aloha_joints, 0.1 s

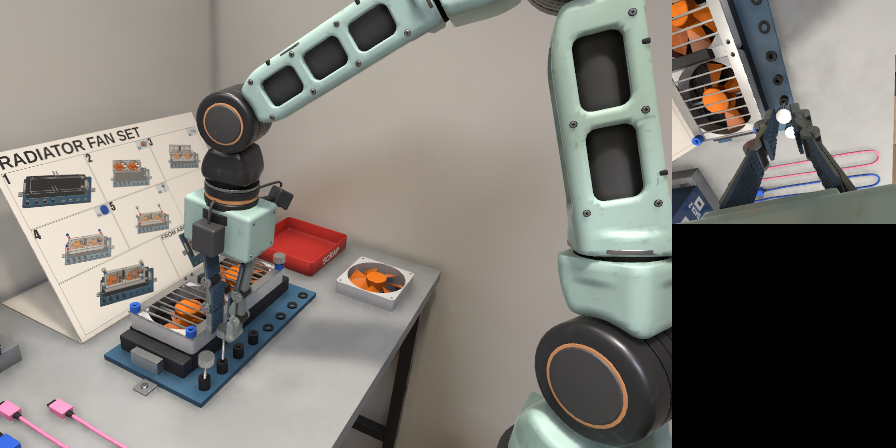R joints 23 19 38 113 -16 50 -77, 466 75 100, 7 1 -100, -98 -18 -7, 19. Torso joints 235. Base. Camera 54 441 505, 51 -75 -42, -80 -59 9
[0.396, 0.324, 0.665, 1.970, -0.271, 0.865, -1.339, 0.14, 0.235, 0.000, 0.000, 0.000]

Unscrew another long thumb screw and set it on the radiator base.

[0.387, 0.340, 0.657, 1.978, -0.287, 0.844, -1.326, 0.08, 0.235, 0.000, 0.000, 0.000]
